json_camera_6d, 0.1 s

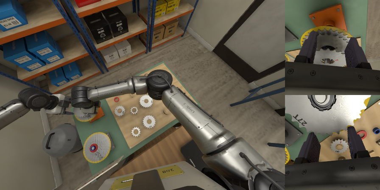R -281 72 555, -16 36 92, -2 -93 36, 54. L -417 74 553, 16 35 92, -2 -93 36, 56. Base. Camera 692, 0 -36 -93
{"right": {"position": [-0.281, 0.072, 0.555], "rotation": [-0.986, -0.038, -0.161, -0.023, -0.932, 0.362], "gripper": 0.054}, "left": {"position": [-0.417, 0.074, 0.553], "rotation": [-0.986, 0.079, 0.146, -0.022, -0.933, 0.360], "gripper": 0.056}, "base": [0.000, 0.000, 0.000]}

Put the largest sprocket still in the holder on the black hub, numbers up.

{"right": {"position": [-0.284, 0.074, 0.556], "rotation": [-0.985, -0.049, -0.166, -0.015, -0.932, 0.362], "gripper": 0.053}, "left": {"position": [-0.412, 0.077, 0.554], "rotation": [-0.985, 0.078, 0.155, -0.017, -0.932, 0.361], "gripper": 0.055}, "base": [0.000, 0.000, 0.000]}
